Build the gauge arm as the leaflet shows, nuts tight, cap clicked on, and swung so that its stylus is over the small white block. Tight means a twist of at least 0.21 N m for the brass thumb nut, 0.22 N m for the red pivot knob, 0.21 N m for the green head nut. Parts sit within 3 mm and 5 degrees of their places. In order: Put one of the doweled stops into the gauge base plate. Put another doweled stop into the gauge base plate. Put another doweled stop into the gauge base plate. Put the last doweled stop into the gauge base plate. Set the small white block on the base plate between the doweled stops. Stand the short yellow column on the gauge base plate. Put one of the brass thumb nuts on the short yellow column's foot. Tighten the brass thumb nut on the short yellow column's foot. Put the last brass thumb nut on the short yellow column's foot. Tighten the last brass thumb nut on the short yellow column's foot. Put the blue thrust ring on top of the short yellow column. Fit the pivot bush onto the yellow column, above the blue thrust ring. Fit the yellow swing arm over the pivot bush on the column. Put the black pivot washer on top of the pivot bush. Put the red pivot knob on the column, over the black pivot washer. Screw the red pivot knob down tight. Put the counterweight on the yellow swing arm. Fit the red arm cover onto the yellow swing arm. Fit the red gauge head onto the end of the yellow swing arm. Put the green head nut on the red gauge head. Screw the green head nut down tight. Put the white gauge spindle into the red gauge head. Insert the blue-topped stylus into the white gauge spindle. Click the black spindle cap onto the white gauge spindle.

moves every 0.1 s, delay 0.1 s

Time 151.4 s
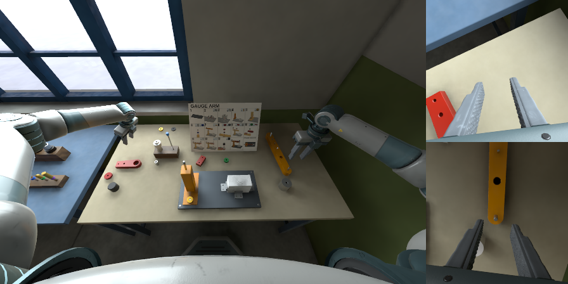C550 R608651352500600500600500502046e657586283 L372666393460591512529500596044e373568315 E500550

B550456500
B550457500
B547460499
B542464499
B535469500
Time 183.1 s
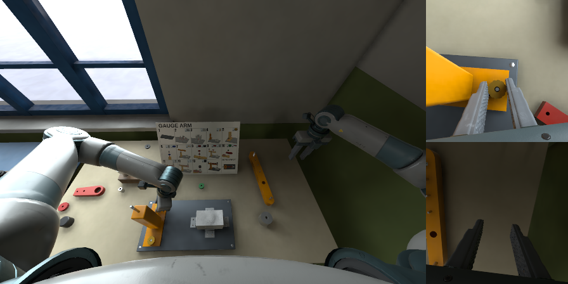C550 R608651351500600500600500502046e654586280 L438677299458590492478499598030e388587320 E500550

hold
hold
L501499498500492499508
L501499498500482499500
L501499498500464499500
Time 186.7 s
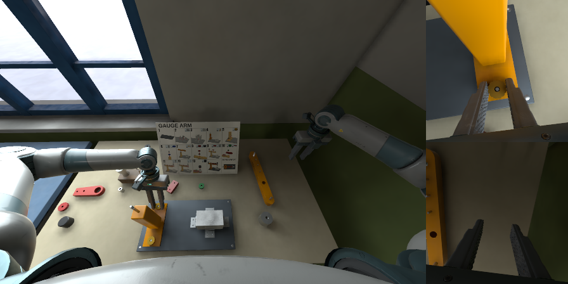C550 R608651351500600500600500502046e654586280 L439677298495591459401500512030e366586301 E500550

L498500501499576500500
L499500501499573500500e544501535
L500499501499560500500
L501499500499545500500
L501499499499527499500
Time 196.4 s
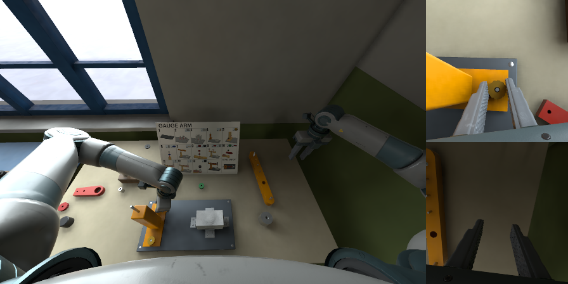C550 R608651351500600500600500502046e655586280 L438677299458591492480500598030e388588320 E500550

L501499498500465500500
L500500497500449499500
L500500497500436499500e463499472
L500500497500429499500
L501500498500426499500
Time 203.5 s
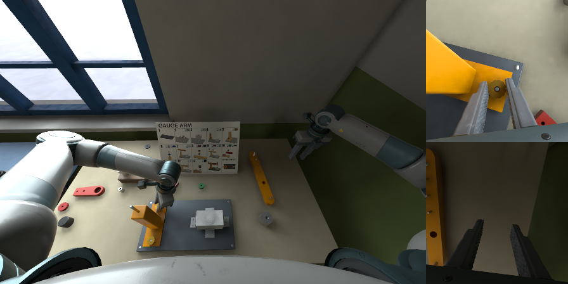C550 R608651351500600500600500502046e654586280 L438677299461591483459499591030e384589317 E500550

hold
hold
L500499498500501500514
L500499498500501500512
L500500499
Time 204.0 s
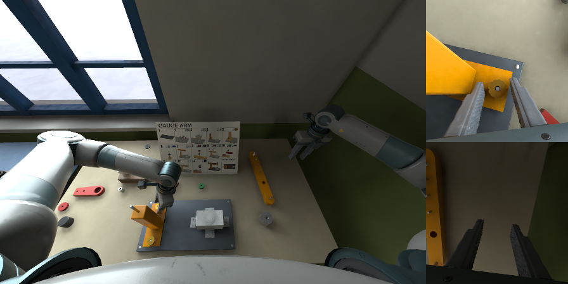C550 R608651351500600500600500502046e654586280 L438677299461591484460500592043e385589317 E500550

hold
hold
hold
hold
L499499499500504500460
L499499499500508500500
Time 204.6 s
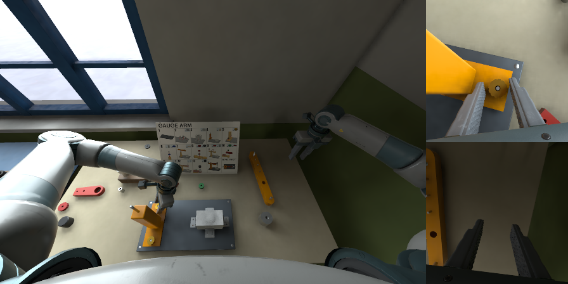C550 R608651351500600500600500502046e654586280 L438677299461591484461500592041e385589317 E500550

L500499498500512500500
L500499498500513500500
L500499499500511499500
hold
hold
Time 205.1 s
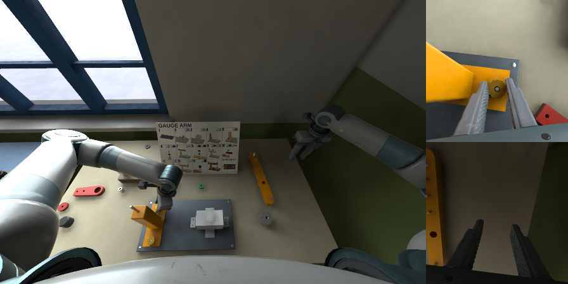C550 R608651351500600500600500502046e654586280 L438677299459591489473499596030e386589318 E500550

hold
hold
L500499498500500500515
L500499498500500500512
hold
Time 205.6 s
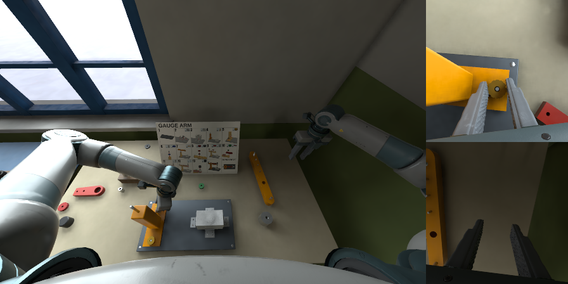C550 R608651351500600500600500502046e654586280 L438677299459591490475500597042e386589318 E500550

hold
hold
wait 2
L500500499500492500497
L500500499500482500500
L500500498500464500500
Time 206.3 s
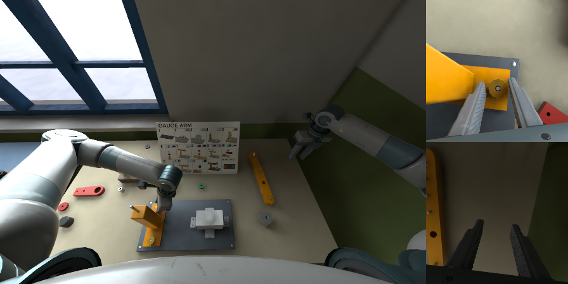C550 R608651351500600500600500502046e654586280 L438677299460591487468500595038e386589318 E500550

L500500498499447500500e472498480
L499500498499433500500
L501499498500426500500
L501499499500425500500
L501499499500429500500e455495455
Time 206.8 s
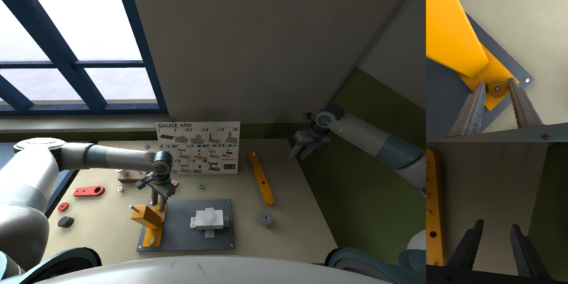C550 R608651351500600500600500502046e654586280 L439677298483590461408500538038e372588306 E500550

L501499500500442500500
L501499500500457500500
L501499500500475500500
hold
hold
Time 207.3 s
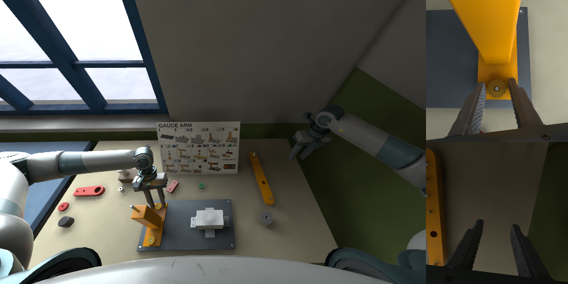C550 R608651351500600500600500502046e655586280 L440677299507590458402499483038e362587296 E500550

hold
hold
L499500498501507499462
L499500498501517499500
L499500498501535499500e523503527
L498500498500549500500
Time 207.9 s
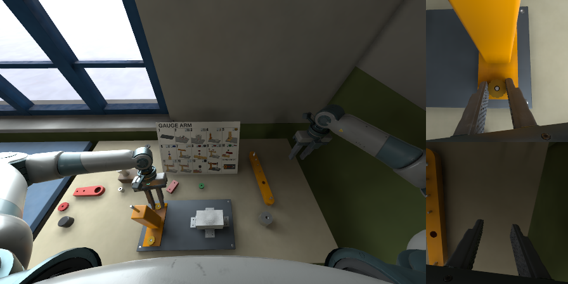C550 R608651351500600500600500502046e655586280 L439677299504591458400500490030e363587298 E500550

L498500499500549500500
L498500500500540500500
L499499500500531500500
L499499499500526499500
L499499499500524500500
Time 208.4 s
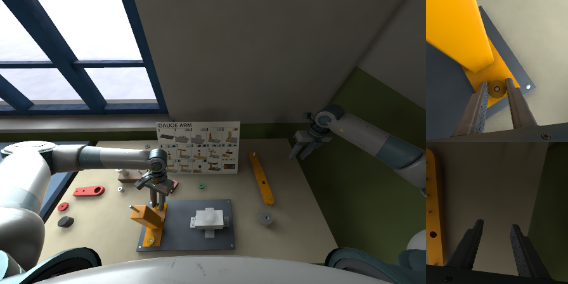C550 R608651351500600500600500502046e654585280 L439677299481591462411500545030e373588308 E500550

L499499499500524500500
L499499499500525500500
L500499500500524500500
L500499500500517499500e511497510
L500499500500510499500
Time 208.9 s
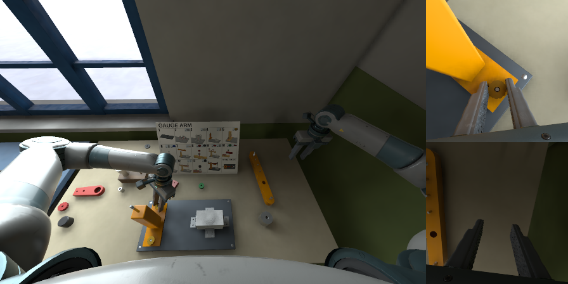C550 R608651351500600500600500502046e654585280 L438677299469591470430500571030e379589313 E500550

L501499500
hold
hold
L501499500500505500500
L501499500500509500500
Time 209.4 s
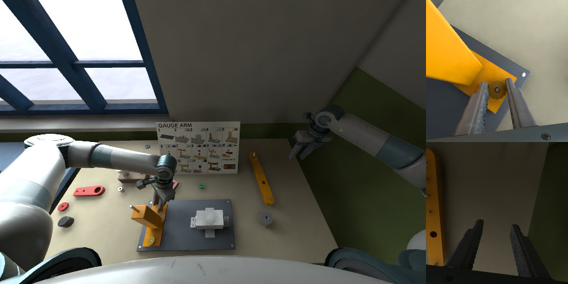C550 R608651351500600500600500502046e655586280 L438677299468591472434500575029e380588314 E500550

L501499500500513500500
L501499500500513500500
L500499499500510499500
hold
hold
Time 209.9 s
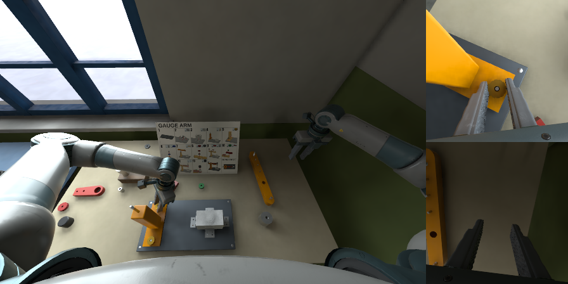C550 R608651351500600500600500502046e654586280 L438677299464591477445500583029e382589315 E500550

hold
hold
L500499498500501500515
L500499498500501500512
hold
L499500500500500500500
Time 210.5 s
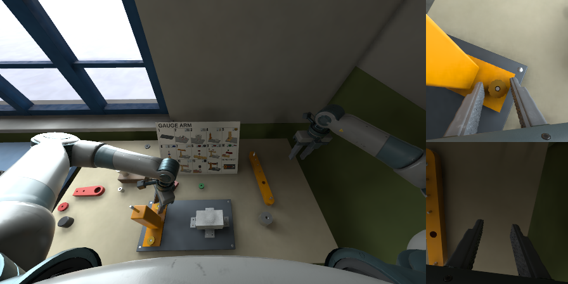C550 R608651351500600500600500502046e654586280 L438677299464591478447500585041e382589315 E500550

L499500500
hold
hold
L499500499500504500460
L499500499500509500500
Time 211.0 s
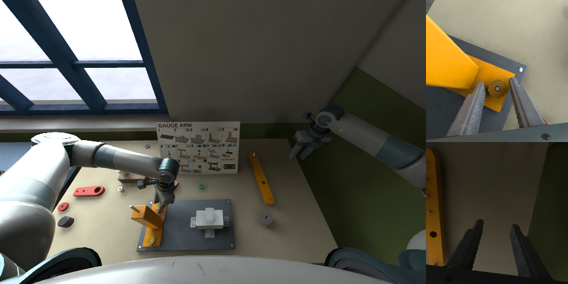C550 R608651351500600500600500502046e654586280 L438677299464591478447500585041e382589315 E500550

L499499499500512500500
L500499499500513500500
L500499499500510500500
hold
hold
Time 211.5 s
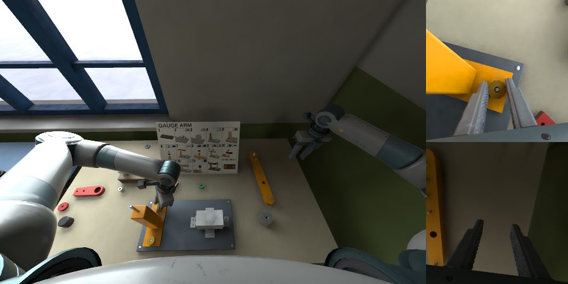C550 R608651351500600500600500502046e655586280 L438677299461591483458500591030e384589317 E500550

hold
L501499499500502499514
L501499499500501499512
hold
L500500499500501500500
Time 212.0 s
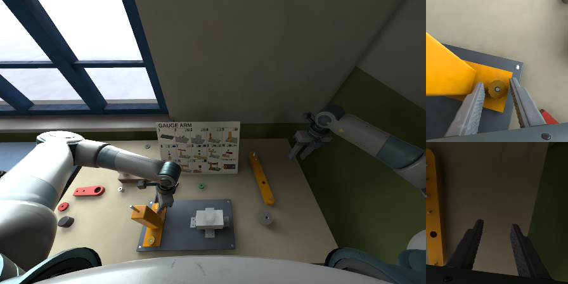C550 R608651351500600500600500502046e654586280 L438677299462591483460500592041e384589317 E500550

hold
L499500499
hold
hold
L499491499500500500503
L499483502500499500500
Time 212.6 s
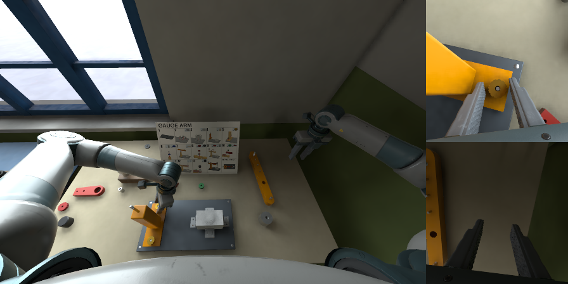C550 R608651351500600500600500502046e654586280 L438677299461591484461500592041e384589317 E500550

L495472513501497499500
L491467529501495497496
L484473549502491495500
L480485566504487493500e470466488
L476495577505485492500
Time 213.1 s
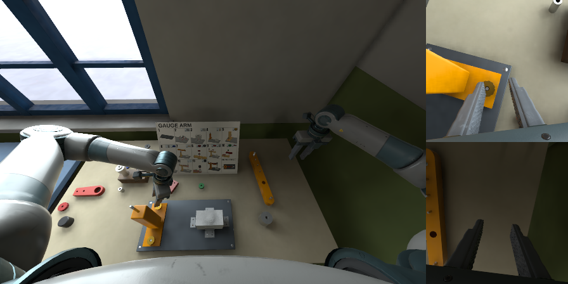C550 R608651351500600500600500502046e654586280 L435667309465592482455500589040e377578315 E500550

L475499582506484491500
L473499584506484491500
L470499583507483492500
L463499579508483492500
L455500573509484492500e488493490
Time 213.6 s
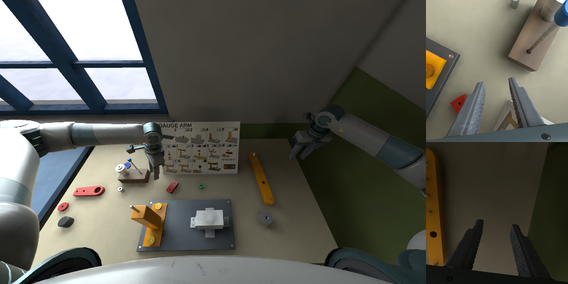C550 R608651351500600500600500502046e655586280 L427667338479596482438501578040e371573312 E500550

L443500561509484493500e482494483
L431500548509484493500e476493476
L422500529509483494500e469494466
L417501511509483494500e464495457
L419500495509484495500e462493451
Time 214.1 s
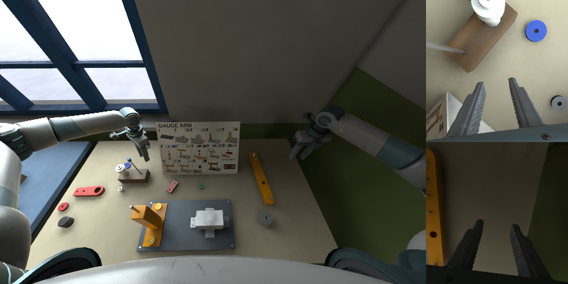C550 R608651351500600500600500502046e655585280 L401667362493599490420501560040e360570300 E500550

L426500486509486496500
L441499485507489497500
L459499487505492498500
L477499492503495499500
hold
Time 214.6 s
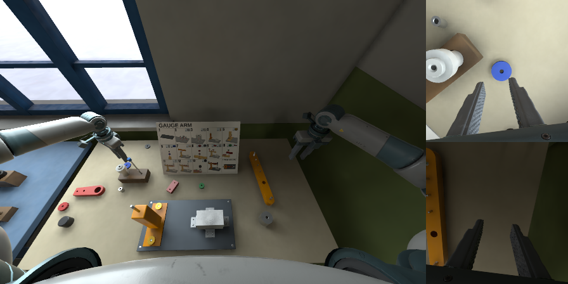C550 R608651351500600500600500502046e655586280 L376667359500600499411500546040e349567285 E500550

hold
hold
hold
hold
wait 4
L501507500500500500530
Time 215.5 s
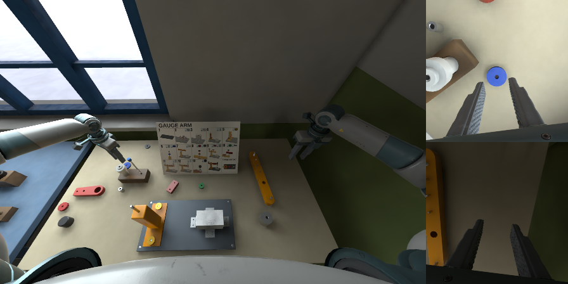C550 R608651351500600500600500502046e655586280 L375667358500600500411500545040e349567284 E500550

L501518500
L502532500
L501541500
L501540500501500500500
L500534499
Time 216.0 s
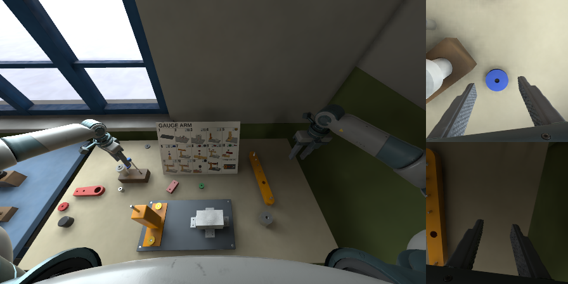C550 R608651351500600500600500502046e655586280 L375679359500600499411500545070e351572287 E500550

L501521499
L501510499
hold
hold
hold
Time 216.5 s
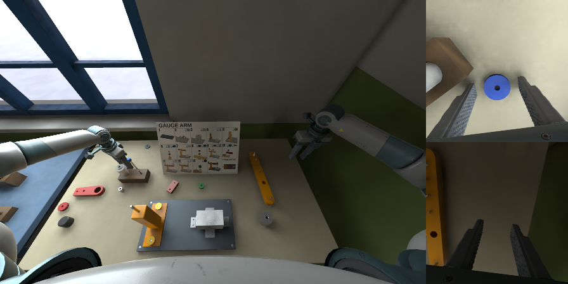C550 R608651351500600500600500502046e655586280 L375685359500600500411500545070e353575287 E500550

L500499499500500500460
L500499499500500500460
L500499499500500500460
L500499499500500500490
L500498500500500500490
L500491500500500500490e500494502
L501480500
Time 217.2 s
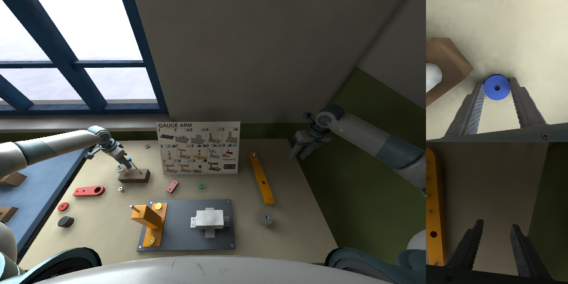C550 R608651351500600500600500502046e655586280 L375685358500600500411500545043e353575287 E500550

L504461502
L509444504
L520432512
L532429518e504477514
L547435522e512479526
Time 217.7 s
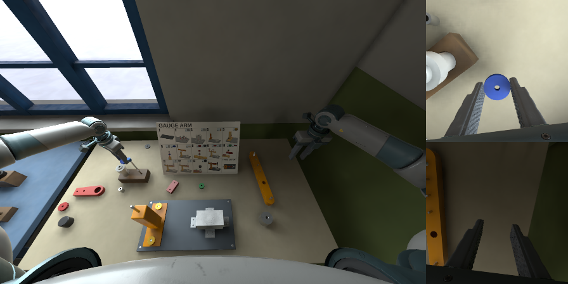C550 R608651351500600500600500502046e655586280 L378670360500600500411500545043e350569286 E500550

L560444521
L571460508
L578474492
L581488475e517500524
L580497464
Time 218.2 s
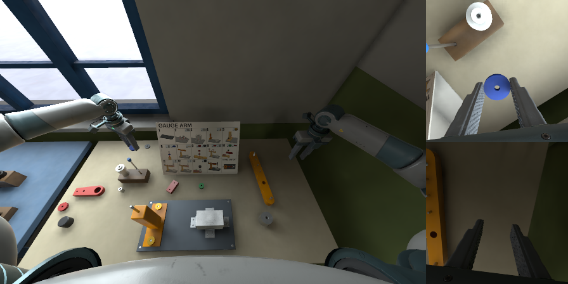C550 R608651351500600500600500502046e655586280 L404649365499600500411499545043e357563297 E500550

L577505457
L575509453
L571512453
L565512455
L552509464e522513521
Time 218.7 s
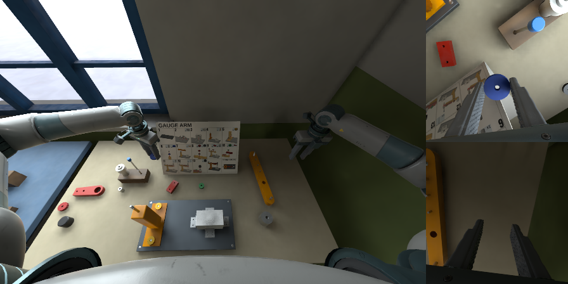C550 R608651351500600500600500502046e655585280 L434651349499600500411499545043e364567306 E500550

L537506473e518507517
L521503484e511504510
L509501492
hold
hold
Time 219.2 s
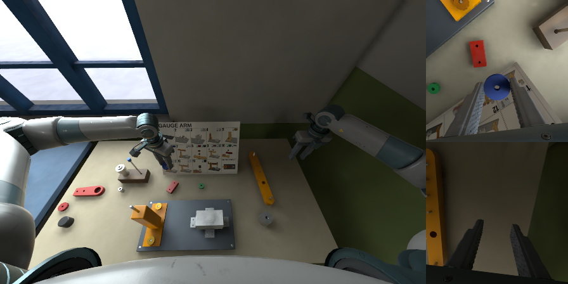C550 R608651351500600500600500502046e654586280 L446654341500600500411500545043e368570310 E500550

hold
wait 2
B495505500
B487514500
B477524500
B469532500
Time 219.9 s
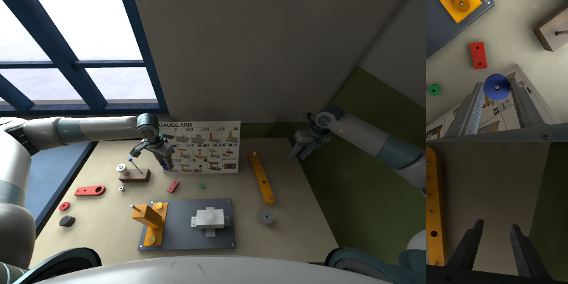C550 R607652350500600499600500502046e651585277 L445654340499600499411500545043e365570307 E500550

L496498496501500499500 B462539500
B458544499
B455546499
B455546500
B457544500
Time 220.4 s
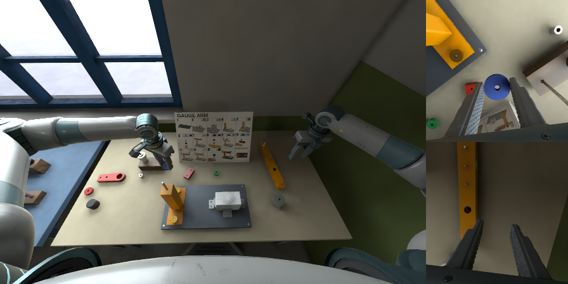C550 R608651351500600500600500502046e652586278 L446654341500600500411500545043e366570308 E500550

B462540500
L500500500 B468534500
B475526500
B484516500
hold
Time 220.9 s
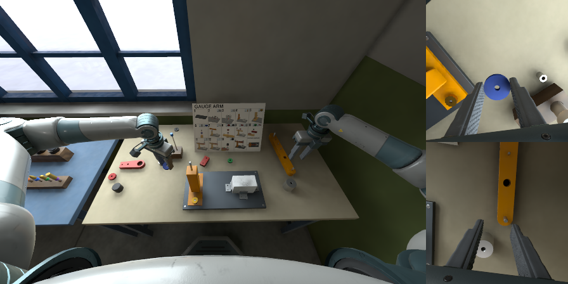C550 R608651352501600500600499502046e655586281 L447654341501600500411500545043e369570311 E500550

hold
hold
hold
hold
hold
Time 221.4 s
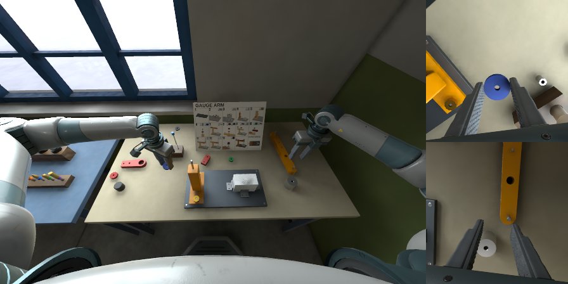C550 R608652351500600500600500502046e654586279 L446654341500600500411500545043e368570309 E500550

hold
hold
hold
hold
hold
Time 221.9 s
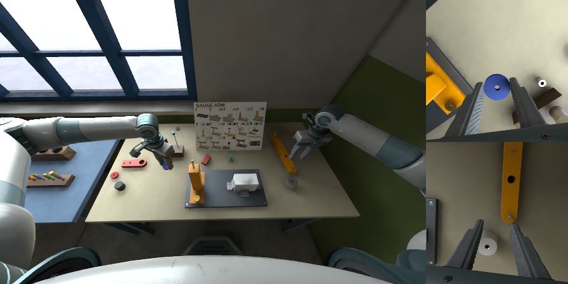C550 R608651351500600500600500502046e654586280 L446654341500600500411500545043e368570310 E500550

hold
L503494498
L508486497
L518472495
L527459493
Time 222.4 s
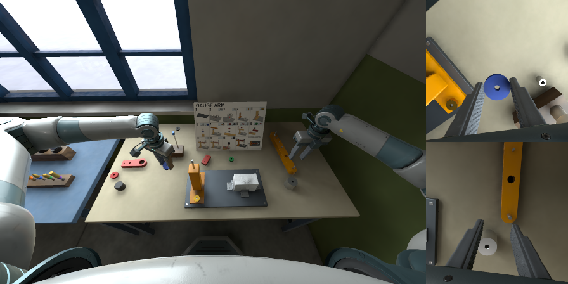C550 R608651351500600500600500502046e655586280 L448652340500600500411500545043e370569311 E500550

L536447490
L542439489
L545435488e535466532
L545433488
L545433488
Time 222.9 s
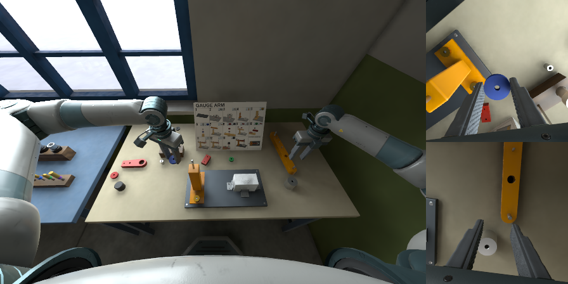C550 R608651351500600500600500502046e654586280 L463630337500600501411500545043e381558322 E500550

L545435488
L542450488
L538469489
L526491492
L514506495
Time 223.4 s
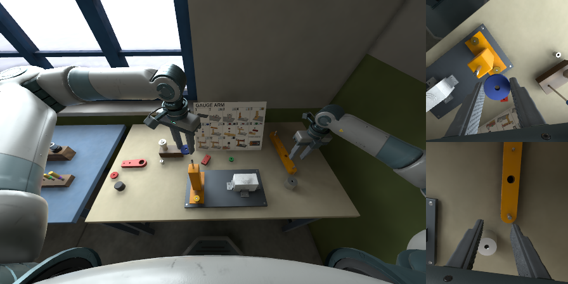C550 R608651351500600500600500502046e654586280 L480609333500600500411500545043e396546332 E500550

L504509498
L499507498
hold
hold
hold
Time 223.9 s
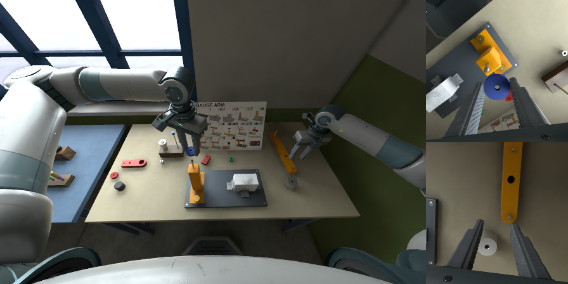C550 R608651351500600500600500502046e654586280 L482612332500600500411500545043e397548332 E500550

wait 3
L498499499
L498499499
hold
hold
L499500496
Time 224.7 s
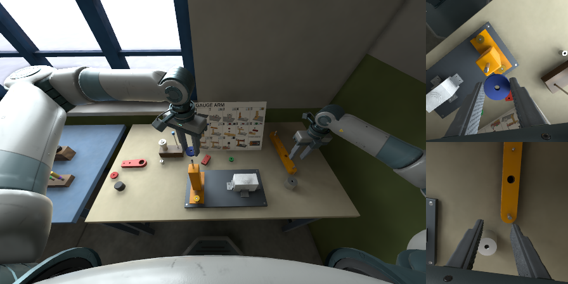C550 R608651351500600500600500502046e654586280 L482612332500600500411500545043e397548332 E500550

L499501492
L500502484
L500503479
L501506479
L500509484
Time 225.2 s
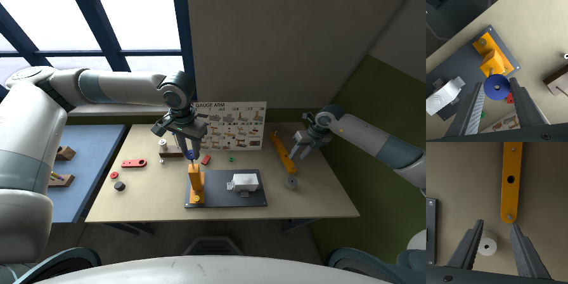C550 R608651351500600500600500502046e654586280 L482613327500600501411500545043e397549333 E500550

L500510490
L500509495
hold
L499503499
hold
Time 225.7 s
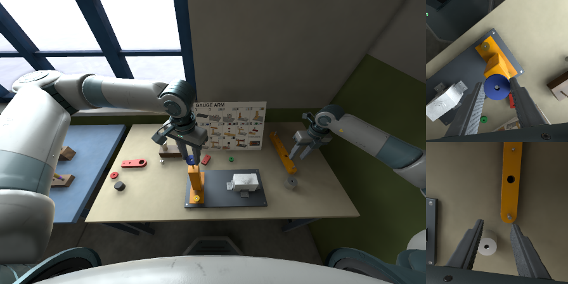C550 R608651351500600500600500502046e654586280 L482616325500600500411500545043e398551333 E500550

hold
L498503499
L498508499
L498518499
L498526499e499516499
L498531499e501519499
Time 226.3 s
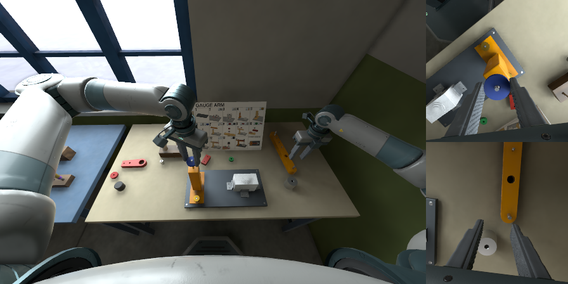C550 R608651351500600500600500502046e654586280 L482620325500600500411500545043e398553333 E500550

L498531499
L498526499
L498518500
L498510500
hold
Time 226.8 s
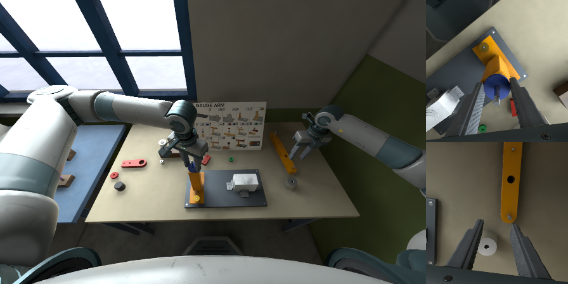C550 R608652351500600500600500502046e654586280 L482631325500600500411500545043e397561332 E500550

hold
hold
L499499499
hold
hold
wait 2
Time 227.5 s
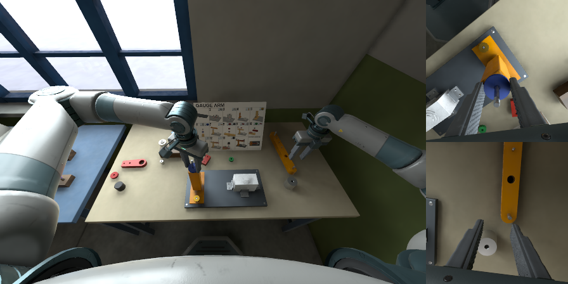C550 R608651351500600500600500502046e654586280 L482631325500600500411500545043e398561332 E500550

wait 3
L499499499500500500517
hold
hold
L499496499
L498490499
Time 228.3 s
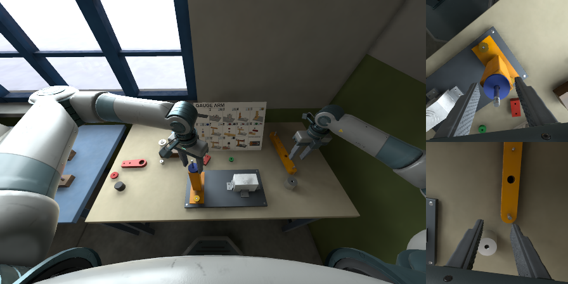C550 R608651351500600500600500502046e654586280 L482631325500600500411500545060e398561332 E500550

L497476500
L496459501
L487450507
L474449516
L460470526
